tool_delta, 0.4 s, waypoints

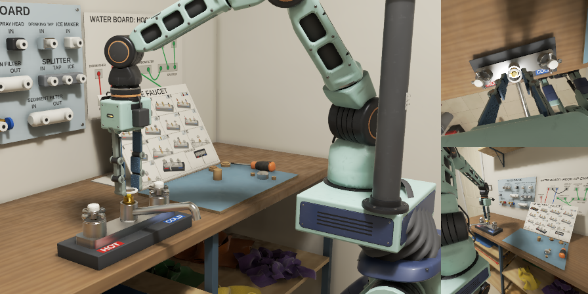R -196 334 1161, 0 100 0, 56 0 83, 37. Base. Camera 467, 0 21 98, 100 -1 0

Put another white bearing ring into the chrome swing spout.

R501500507499500499497 B500500500
